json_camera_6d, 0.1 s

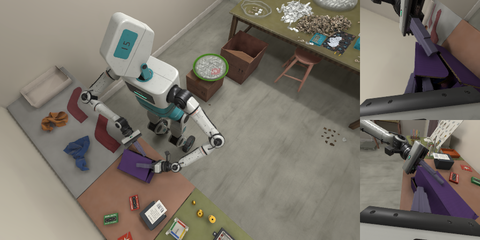R -244 232 1207, 52 82 24, -80 56 -20, 0. L -271 295 1175, -97 1 26, 26 -4 97, 11. Base. Camera 1280, -7 -43 -90
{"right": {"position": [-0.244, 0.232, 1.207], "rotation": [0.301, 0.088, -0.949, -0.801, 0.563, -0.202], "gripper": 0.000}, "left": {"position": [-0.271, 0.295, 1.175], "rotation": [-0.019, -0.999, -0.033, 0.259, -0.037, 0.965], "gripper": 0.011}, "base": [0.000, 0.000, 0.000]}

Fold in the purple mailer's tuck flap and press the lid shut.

{"right": {"position": [-0.247, 0.231, 1.214], "rotation": [0.304, 0.100, -0.947, -0.808, 0.554, -0.201], "gripper": 0.000}, "left": {"position": [-0.268, 0.294, 1.184], "rotation": [0.013, -0.998, 0.056, 0.227, 0.057, 0.972], "gripper": 0.000}, "base": [0.000, 0.000, 0.000]}
